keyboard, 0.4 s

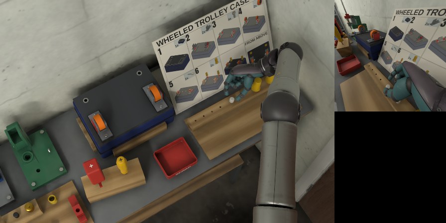R 203 1490 750, -30 81 -51, -87 0 50, 14, tips 15 26 125, 15 67 126, 7 44 75, -10 40 66, -21 39 60. Base. Camera 2330, -1 91 42, 100 1 0

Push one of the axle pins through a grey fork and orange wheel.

> a1 f19
